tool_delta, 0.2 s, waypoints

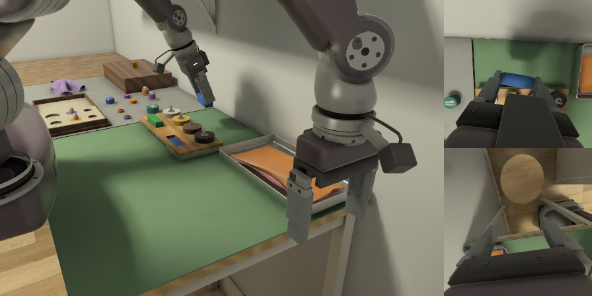R 138 289 392, 0 100 1, -86 1 -51, 94. L -51 301 993, 35 93 15, 38 1 -93, 69. Base. Camera 398, 0 43 90, 100 1 0

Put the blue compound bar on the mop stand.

R500500500 L462538484501499495490 B500500500
